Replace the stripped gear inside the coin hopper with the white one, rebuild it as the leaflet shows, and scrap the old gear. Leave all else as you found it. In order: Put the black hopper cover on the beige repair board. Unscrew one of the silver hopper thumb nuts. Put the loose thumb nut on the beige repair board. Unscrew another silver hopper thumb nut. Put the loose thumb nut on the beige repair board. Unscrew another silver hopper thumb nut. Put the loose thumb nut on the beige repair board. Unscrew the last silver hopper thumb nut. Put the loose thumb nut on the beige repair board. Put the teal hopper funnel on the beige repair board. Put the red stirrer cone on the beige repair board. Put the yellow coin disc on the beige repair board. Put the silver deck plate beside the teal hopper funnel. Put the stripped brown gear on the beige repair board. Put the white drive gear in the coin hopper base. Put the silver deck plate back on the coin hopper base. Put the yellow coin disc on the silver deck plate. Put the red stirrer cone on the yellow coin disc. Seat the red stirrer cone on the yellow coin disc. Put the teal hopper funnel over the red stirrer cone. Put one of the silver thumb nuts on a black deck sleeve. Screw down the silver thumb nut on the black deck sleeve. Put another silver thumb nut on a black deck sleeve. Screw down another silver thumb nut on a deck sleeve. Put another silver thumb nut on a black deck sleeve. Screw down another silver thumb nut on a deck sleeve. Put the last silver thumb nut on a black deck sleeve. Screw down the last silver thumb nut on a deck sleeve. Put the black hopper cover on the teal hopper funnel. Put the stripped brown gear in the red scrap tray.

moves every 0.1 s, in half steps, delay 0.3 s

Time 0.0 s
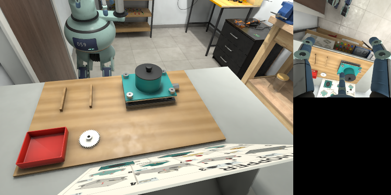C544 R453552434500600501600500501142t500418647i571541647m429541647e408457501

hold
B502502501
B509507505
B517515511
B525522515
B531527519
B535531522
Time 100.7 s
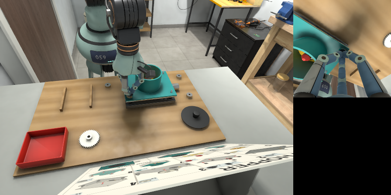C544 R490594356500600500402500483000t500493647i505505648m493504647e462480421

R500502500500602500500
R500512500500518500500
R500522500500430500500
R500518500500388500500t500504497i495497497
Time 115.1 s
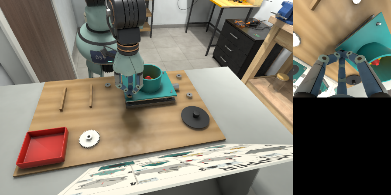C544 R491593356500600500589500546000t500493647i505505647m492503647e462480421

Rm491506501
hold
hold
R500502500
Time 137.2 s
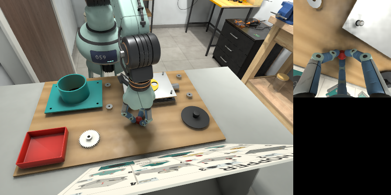C544 R499609337500600500598500522018t500483647i514508646m485509647e470501406

Rt500496500m497502500
hold
hold
R500472500
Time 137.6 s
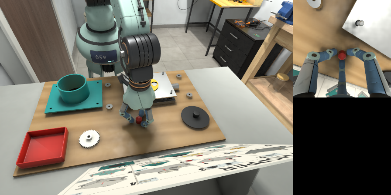C544 R499609337500600500598500522033t500475646i521512646m478512646e470501406

R501440504t500504499i495497498m505497498
R503416524t500499500i500499500m501500500
R509408549t500504499i494496498m507496498
R515430581t500499501i502501501m498501501
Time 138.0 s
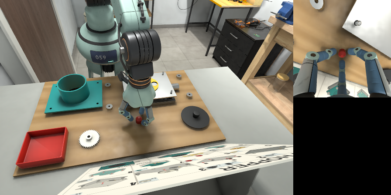C544 R500605337500600500598500522034t500475646i522513646m478512646e469499406

R520460606
R523484615
R522498613
R516516585
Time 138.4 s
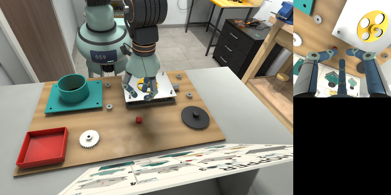C544 R502589351500600499598500522028t500477646i519511646m481511646e467485417

R511528554
R506522525
hold
hold
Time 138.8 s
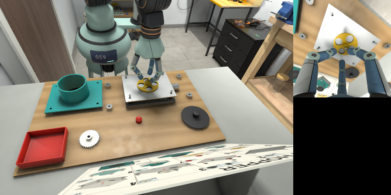C544 R506590373500600499598500522033t500476647i521512646m479512646e467475431

hold
R500516500501500498500
R500532500
R500532500
R500520500
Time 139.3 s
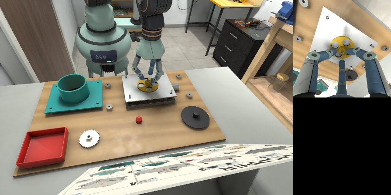C544 R507592374500600500598500522033t500476647i521512646m479512646e467475430

R500510500
hold
R500500500
Rt500505500i496498500m504498500
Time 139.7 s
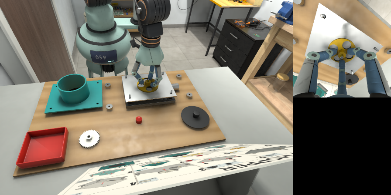C544 R506598374500600500598499522033t500476647i521512646m479512646e469477428

hold
Rt500505500i496498500m504498500
Rt500505500i496498500m504498500
Rt500505500i496498500m504498500
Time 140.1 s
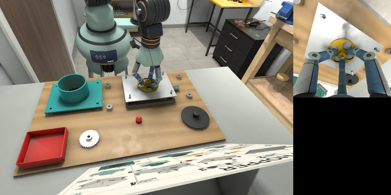C544 R506598374500600500598499522027t500479647i519511646m481511647e469477428

Rt500501500i496498500m504497500
R500500500i496498500m504497500
Rt500504498i497498498m503498498
Rt500509497i493496496m507496496
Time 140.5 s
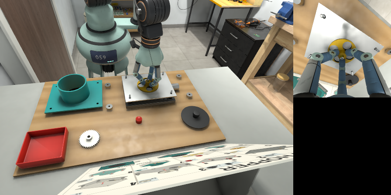C544 R506598374501600500598499522019t500482647i515509647m485508647e469477428

Rt500512495i489494493m511494493
Ri488493494m512493493
hold
Ri489493494
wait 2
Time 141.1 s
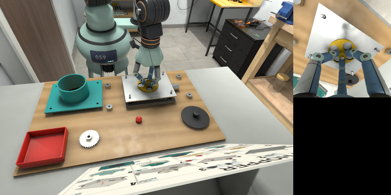C544 R506598374500600500598500522016t500484647i514508646m486508646e469477428

R500486500
R500468500
R500438500
R504418493
R523436455
R543468413
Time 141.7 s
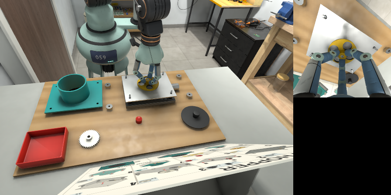C544 R506593374500600500598500522016t500484647i514508646m486508646e467474431

R555498392
R557518390
R548550406
R536582430
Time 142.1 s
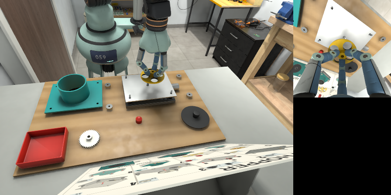C544 R511581364500600500597499522016t500484647i514508646m486508646e468477428

R521598456
R512598477
R505572491
R501542498t500508497i492494496m509495496
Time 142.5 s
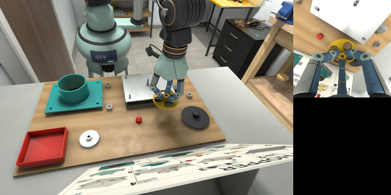C544 R521591345500600501597500522016t500484647i514508646m486508646e478496413

R499520502t500503499i497498499m503498499
Rt500499500i501501500m499500500
Rt500497500i503502500m497501500
Rt500495499i504502499m496502499
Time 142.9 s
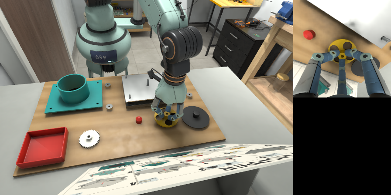C544 R523608342500600501598500522016t500484647i514508646m486508646e481506408

Rt500492500i506504500m494504500
Rt500494500i504502500m495503500
Rt500497500
hold
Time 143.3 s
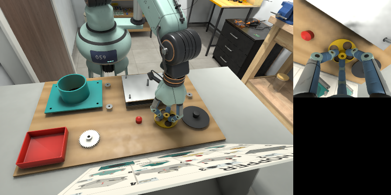C544 R523608342501600500598499522024t500479647i518510646m483510646e481506408

hold
R497476501t500494500i506503500m495503500
R494450506t500482500i516509500m484509500
R482436530t500472500i525515500m475515500
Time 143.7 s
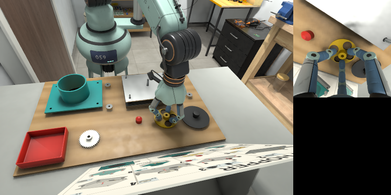C544 R523608342501600500598499522033t500475647i521512646m479512646e481506408

R466440558t500466500i531518500m469518500
R453458579t500464500i533519500m467519500
R445480591i526515499m474515499
R444496593t500486499
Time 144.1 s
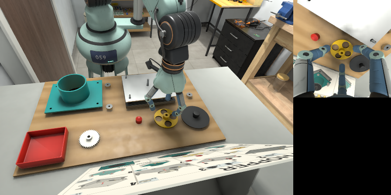C544 R519596348501600500598499522089t500446647i545526647m455526647e477494414

R447504590t500493499
R462516565
R476526541i501501500
R489520515
